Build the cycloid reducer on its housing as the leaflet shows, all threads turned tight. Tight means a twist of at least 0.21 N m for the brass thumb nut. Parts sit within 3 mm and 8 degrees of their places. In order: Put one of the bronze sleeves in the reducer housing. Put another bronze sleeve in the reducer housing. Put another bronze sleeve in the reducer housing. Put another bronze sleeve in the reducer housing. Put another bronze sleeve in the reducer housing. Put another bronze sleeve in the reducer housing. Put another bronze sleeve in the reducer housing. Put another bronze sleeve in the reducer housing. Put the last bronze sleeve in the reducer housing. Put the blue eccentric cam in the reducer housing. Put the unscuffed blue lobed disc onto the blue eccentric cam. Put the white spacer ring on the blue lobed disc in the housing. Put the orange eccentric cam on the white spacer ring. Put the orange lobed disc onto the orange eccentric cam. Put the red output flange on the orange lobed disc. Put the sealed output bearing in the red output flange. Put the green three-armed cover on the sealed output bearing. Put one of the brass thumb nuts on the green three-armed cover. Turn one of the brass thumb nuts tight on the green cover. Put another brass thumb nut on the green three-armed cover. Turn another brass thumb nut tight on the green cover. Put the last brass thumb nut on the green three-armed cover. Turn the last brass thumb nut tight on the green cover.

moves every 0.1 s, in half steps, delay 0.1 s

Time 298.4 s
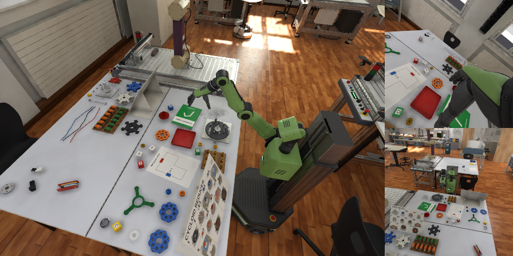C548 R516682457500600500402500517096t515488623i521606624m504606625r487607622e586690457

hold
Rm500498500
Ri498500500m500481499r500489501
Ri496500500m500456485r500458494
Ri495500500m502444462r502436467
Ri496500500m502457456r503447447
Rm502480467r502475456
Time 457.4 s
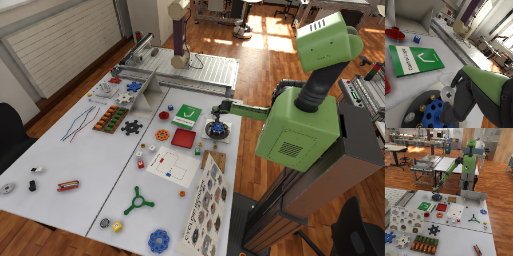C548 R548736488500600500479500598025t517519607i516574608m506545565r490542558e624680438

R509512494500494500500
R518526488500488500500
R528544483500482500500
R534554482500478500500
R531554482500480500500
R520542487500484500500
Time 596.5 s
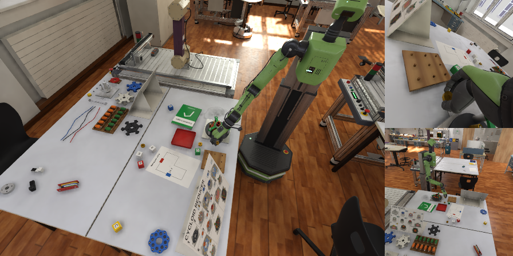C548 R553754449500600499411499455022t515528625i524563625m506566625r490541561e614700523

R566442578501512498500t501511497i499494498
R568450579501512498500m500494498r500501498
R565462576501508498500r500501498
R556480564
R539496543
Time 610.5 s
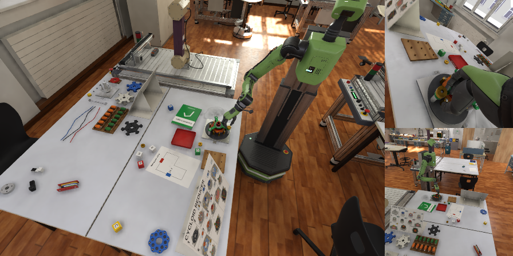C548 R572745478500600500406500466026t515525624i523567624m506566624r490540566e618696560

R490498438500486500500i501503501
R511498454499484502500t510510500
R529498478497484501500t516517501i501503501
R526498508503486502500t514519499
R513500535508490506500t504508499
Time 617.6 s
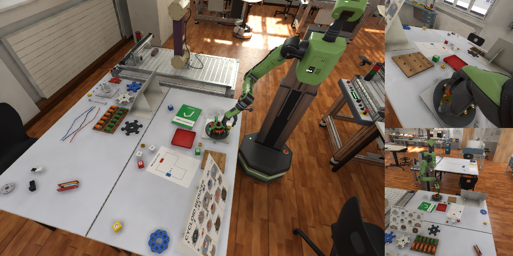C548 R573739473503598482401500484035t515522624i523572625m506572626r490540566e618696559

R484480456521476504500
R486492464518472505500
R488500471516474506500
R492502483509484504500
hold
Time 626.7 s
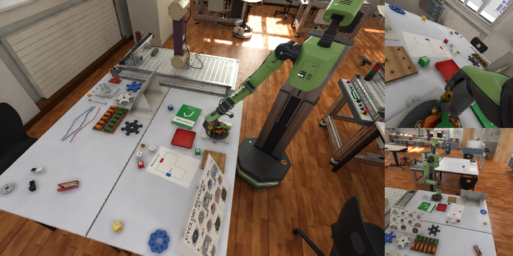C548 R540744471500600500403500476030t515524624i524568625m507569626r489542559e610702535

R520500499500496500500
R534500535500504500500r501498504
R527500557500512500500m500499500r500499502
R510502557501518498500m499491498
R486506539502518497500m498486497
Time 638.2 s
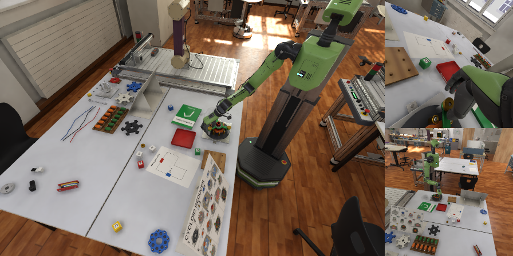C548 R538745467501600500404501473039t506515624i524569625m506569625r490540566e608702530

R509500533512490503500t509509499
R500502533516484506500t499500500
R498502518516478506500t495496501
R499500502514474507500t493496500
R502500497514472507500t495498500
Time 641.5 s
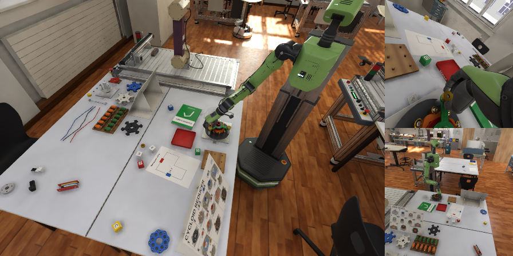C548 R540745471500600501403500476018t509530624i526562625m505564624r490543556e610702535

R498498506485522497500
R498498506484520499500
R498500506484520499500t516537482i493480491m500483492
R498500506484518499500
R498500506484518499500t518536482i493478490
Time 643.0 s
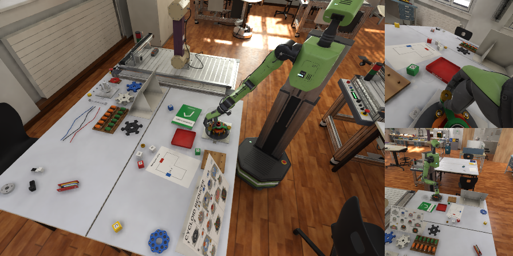C548 R540745473499597476400500505018t511531623i521566626m507563624r490543556e612701541

Rt515532486i500478492m498486494
Rt508514496i500491497m500494498
Rt500499500i499500500m501501500
Rt499498500i498502500m501503500
Rt499497500i499503500m501504500
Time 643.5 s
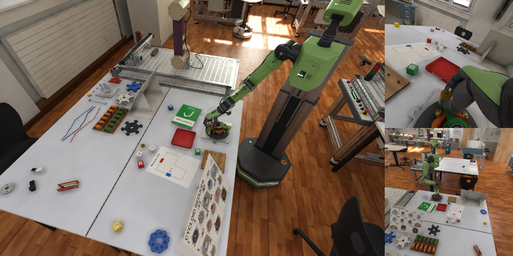C548 R540745473499597476400500506019t511531624i523567626m506562624r490543556e612701541

Rt501496500i499503500m501504500
R500500500t503491500i499506499m501509500r500499504
R499500502t504492500i501504499m500509501r500497506
Rt503496500i502502499m499504501r500497507
Rt502500501r500499506
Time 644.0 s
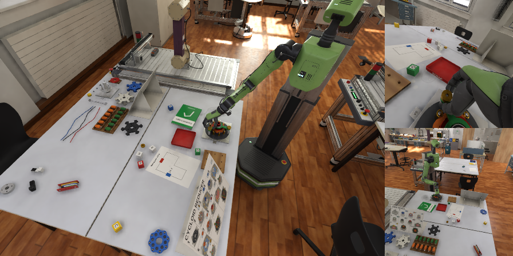C548 R540745472499597476400500506036t513522624i521573626m507572624r490541559e612701541

Ri501499500r500500504
Rm500499500r500500503
hold
Rr500500501
hold
Rt500501500i501499500m500499500
R499498497506494499500
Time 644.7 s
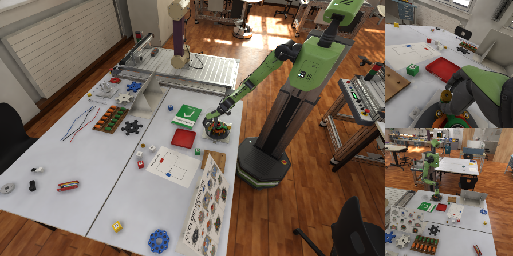C548 R540745473499597476400500506036t515522625i523572625m506572625r490540566e612701541

R499498494514488500500
R498498492519482501500
R500498493519480501500
R501500496519478501500
R501500496521476502500
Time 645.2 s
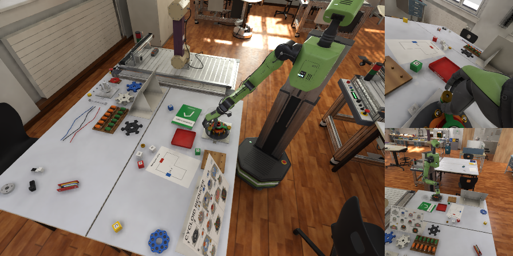C548 R540745472501599487400500495034t515523625i524571625m506571625r490540566e611701538

R501500496519474503500
R501498496519472503500
R501498496518470505500
R501500496518470505500
R502500497517468507500
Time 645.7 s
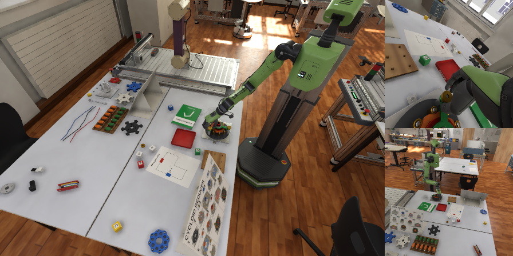C548 R539745471499600504404500471034t515523625i524571625m506571625r490540566e610702535

R502500497519468508500
R501500498518468509500
R502500497515468510500
R504500498510478507500
R503500499505490503500
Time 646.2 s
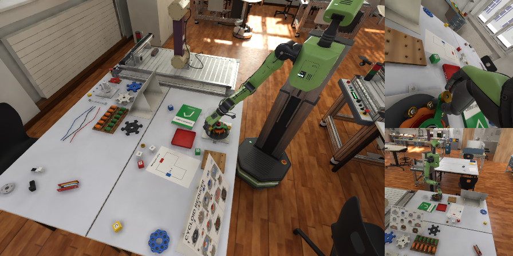C548 R539745471488598518416500445034t515523625i524571625m506571625r490540566e611702534

R500500500
hold
Rt500503500i500498500m500498500
Rt500505500i500495500m500496500
Rt500505500m500496500
Rt500505500i500495500m500496500
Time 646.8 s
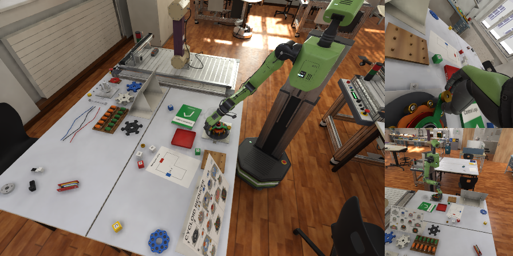C548 R539745471486597520419500442030t515525625i524569625m506570625r490540566e611702534

Rt500500499i500495500m500496500
Ri499495500m500496500
R499500497i499500499m500496500
Ri499501499m500495500
R502500501t501505499i500496499m500499499
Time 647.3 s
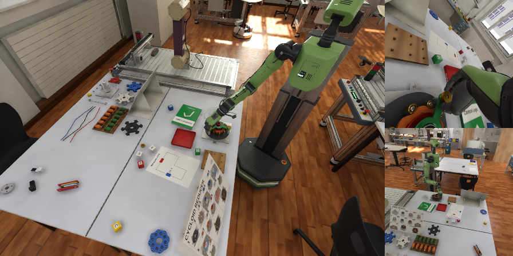C548 R539745471486597520419500442025t514524624i524565625m506564625r490540566e611702534

Rt502520495i499488498m500493497r500501498
Rt503529491i498484496m499488494r500500497
hold
Rt503527491i497484495m499487495r500500497
R499500502497508498500t503528490m500487494r500500497
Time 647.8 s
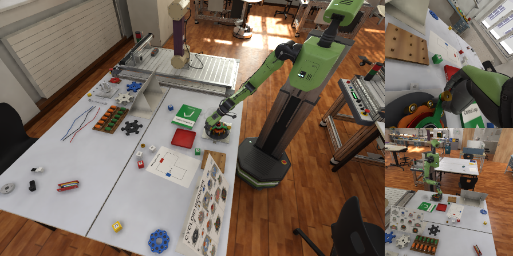C548 R540745471486597520419500442021t515527624i524563626m505563625r490540563e611702534

R499500502492518494500i497483494m500486494
R498500503488526492500t503531488m500485493r500500497
R498500503487526491500t504534486i497481492m499483492
R498500506487526494500t506537484i497480492m499482491r500501497
R498500506487526494500t508537484
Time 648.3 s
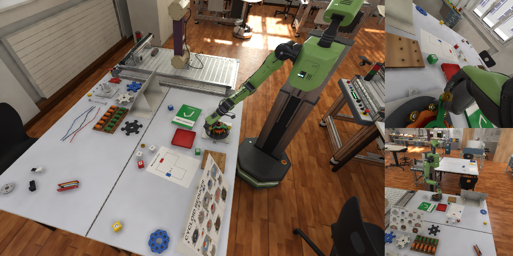C548 R539745471494599513410500457020t512527624i523562625m506563625r490540559e610702534

R498500506487526494500r500501498
R498500506486526496500
R498500506486524496500
R500500507485524497500t511536484r500501499
R500500507485524497500
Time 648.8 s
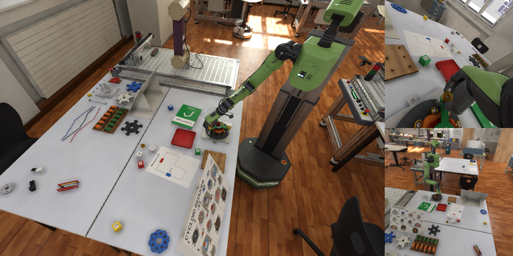C548 R539745471500600501403500477018t509529623i525561625m505563624r490542557e610702535

R500500507485522497500t514535485i496480492r500501499
R500500507485522497500
R500500507485520497500
R500500507484520499500t516535485i494480491
R500500507486518500500
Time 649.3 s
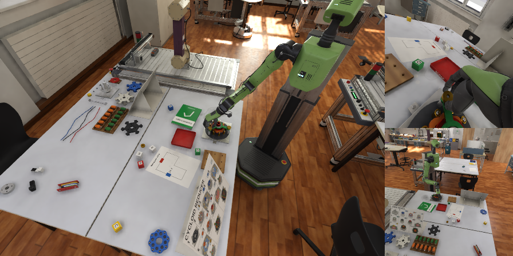C548 R540745471501599487400500494017t508530623i527561625m505563624r490543556e610702537

R500500507486516500500t517534484i493479490
R500500507486516500500
R500500507488512499500t518534484m500481491
hold
Rt519534484i494476489m500482492
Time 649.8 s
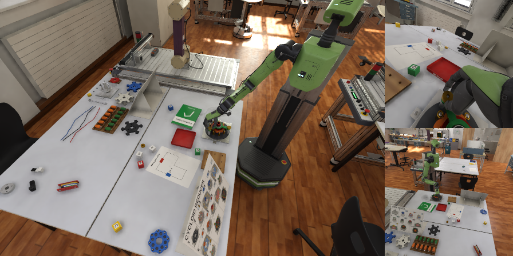C548 R540745472499597477400500505018t510530623i525563626m505562624r490543556e612701540

R501500498
Rt514530487i495478491m500487494
Rt506513497i497491497m501494498
Rt500499500i500501500m501500500
Rt500498500i501502500m500502500
Rt501497500i501503500m499502500
Rt501496500i500503500m499503500
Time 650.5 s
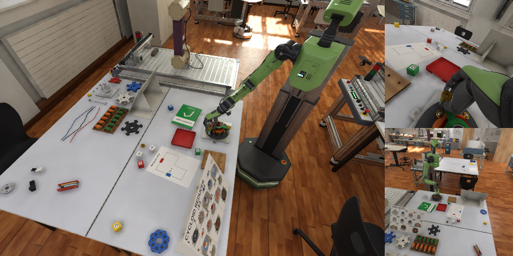C548 R540745472499597476400500506022t511528623i525566626m505563624r490543556e612701541

Rt502493500i500508499m500508500r500499504
Rt502495501i499506500m501510501r500498506
Rt503497501i499504500m502506501r500498508
R499500502i499500500m502501501
Rm501499500r500499504
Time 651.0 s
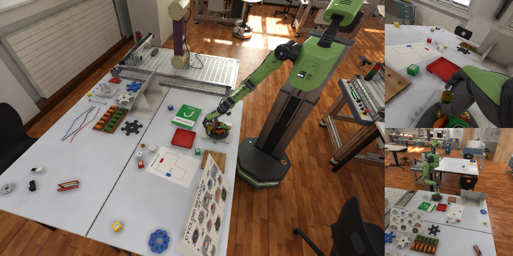C548 R540745472499597476400501506037t513521624i524573626m505573625r490541561e612701541

hold
Rr500500502
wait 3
R501496498
R498480496504500501500
R492464494510498499500
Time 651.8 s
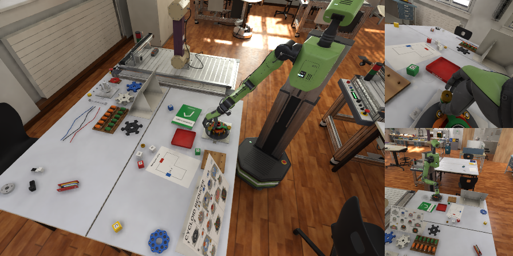C548 R540745472499597476400500506036t515521624i524572626m506572625r490540566e612701541

R479456488519490501500
R471462483527480499500
R464476481529472500500
R468490483525470502500
R479498491515480503500
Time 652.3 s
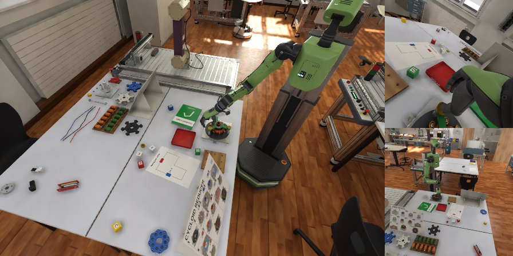C548 R534736470501600493400500494036t515521624i524572626m506572625r490540566e605700532

hold
hold
hold
B502500499
B509500496
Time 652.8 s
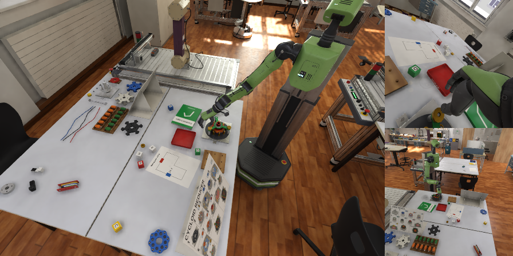C548 R532736469500600500401500485036t515521624i524572626m506572625r490540566e603699529

B519500493
B529500493
B539500495
B548500491
B555500487
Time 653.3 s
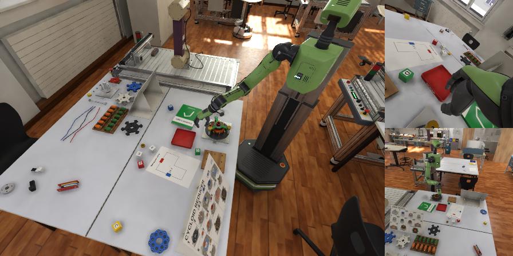C548 R523736468500600499401499490036t515521624i524572626m506572625r490540566e597699525

B561500484
B566500481
B569500478
B572500476
B573500475
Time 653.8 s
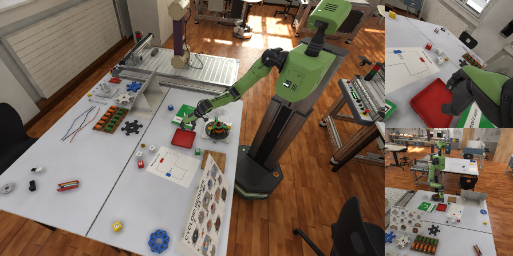C548 R498736458500600500400500497036t515521624i524572626m506572625r490540566e576699509

B572500474
B568500473
B565500473
B559500475
B553500477
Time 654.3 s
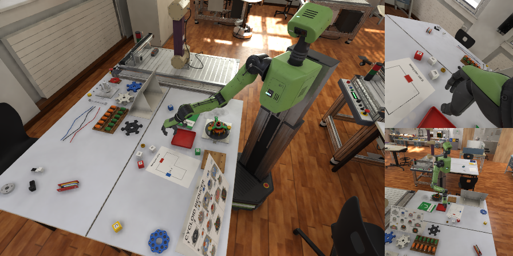C548 R469736448500600500400500506036t515521624i524572626m506572625r490540566e552699493

R502498501 B545500480
B537501484
R502498501500500500500 B527501488
B517501491
hold
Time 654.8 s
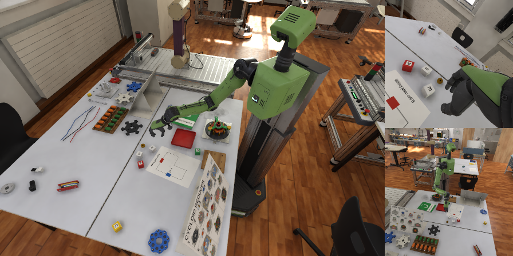C548 R451736445500600500401500512036t515521624i524572626m506572625r490540566e536699485

hold
hold
hold
hold
R500500500
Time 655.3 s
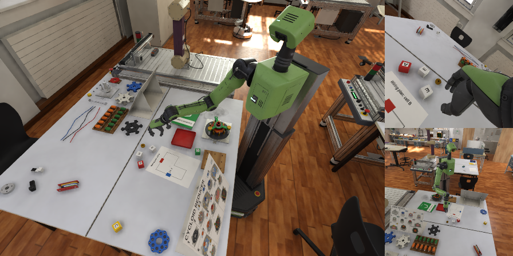C548 R450736446500600500401500513036t515521624i524572626m506572625r490540566e535699484

hold
hold
hold
hold
R482510498 B500500500
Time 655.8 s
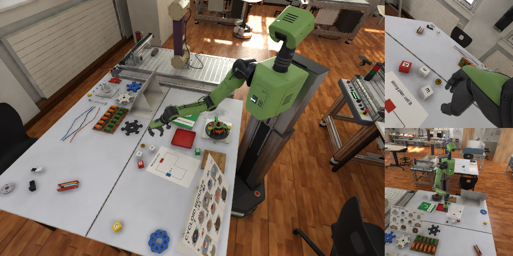C548 R450736446500600500401500513036t515521624i524572626m506572625r490540566e535699485

R460522495500498500500
R435534493500496500500
R419544492500496500500
R415550491500494500500
R416552492500494500500
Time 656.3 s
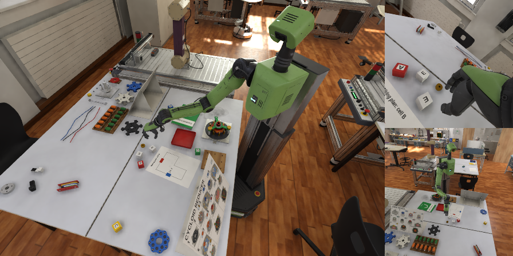C548 R438743444500600500401500511036t515521624i524572625m506572625r490540566e528697477

R431546495500494500500
R449538497499494502500
R474522499
hold
hold
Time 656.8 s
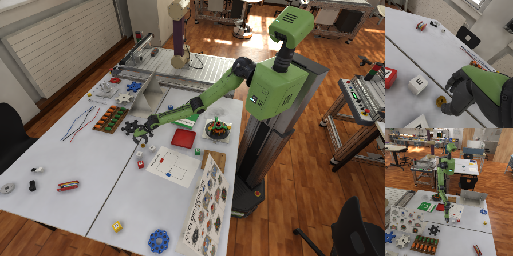C548 R423753443501600500400501506036t515521624i524572625m506572625r490540566e515688466

hold
hold
hold
R503522499500496500500
R504542498502492501500
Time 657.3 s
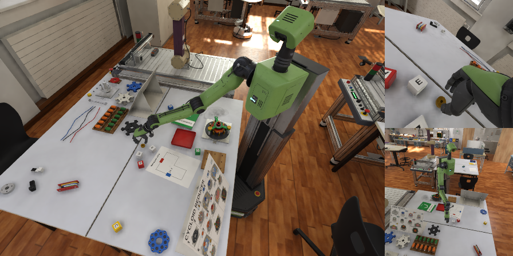C548 R423753443500600500400500506036t515521624i524572625m506572625r490540566e515688466

R504548498500492500500
R500536500
R500522500500498500500
R500508500
hold
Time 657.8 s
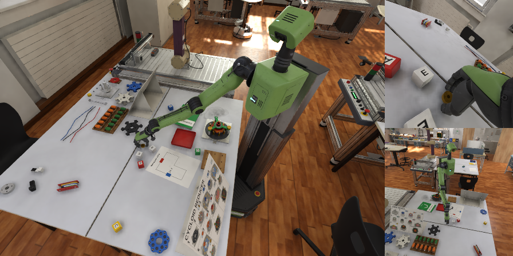C548 R423763443500600500400500502036t515521624i524572625m506572625r490540566e513686462

hold
Rt500504500i500495500m500496500
Rt500505500m500495500
Ri500495500m500495500
Rt500504500i500494500m500495500
Rt500504500i500495500m500495500
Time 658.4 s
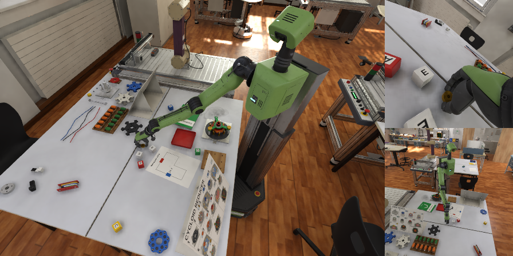C548 R423763443500600500400500502027t515525624i524567626m506568625r490540566e513686462

Rt500499500i500494500m500499500
Rt501503499i500499499m500499499
Rt501508498i499497499m500497499r500500498
Rt501512497m500496498r500500497
Rt501509498i499497499m500497499
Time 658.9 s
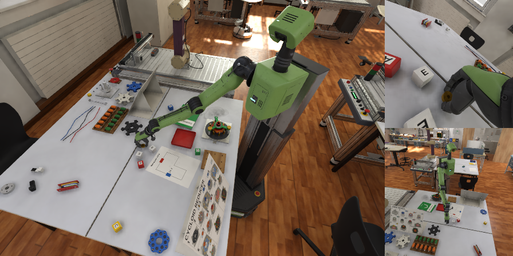C548 R423763443500600500400500502024t515526624i524564625m506566625r490540566e513686462

R500496500i499495499m500496499r500500497
R503482499500502500500r500500497
R509464501500504500500
R529452500500506500500t500508498m500495498r500500497
R548448500t500509498
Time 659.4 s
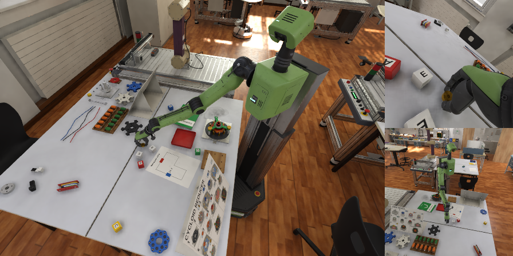C548 R424759443500600500400500503023t515527624i524565626m506565626r490540561e515688465

R566450498500504500500t500511498i499494498m500494498r500501497
R580452498
R593458497r500501498
R598462498501498498500t501512497r500501498
R600466497501494498500
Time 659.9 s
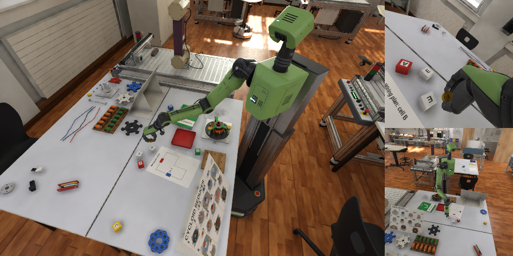C548 R441747443499600500400499506023t514527624i524564625m506565625r490541557e531698478

R603468496500492500500
R603472496500490500500
R603476496501488498500
R603478496501486498500
R606480496499484497500
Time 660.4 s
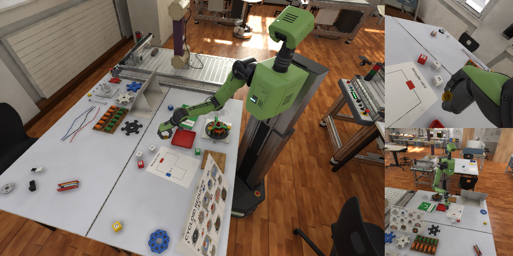C548 R467738443499600500400499498022t514527624i524564625m506565625r490542556e549703490

R606484496498480499500
R608488497501476498500
R599494496501476498500
R580504495499480497500
R553510497498486499500
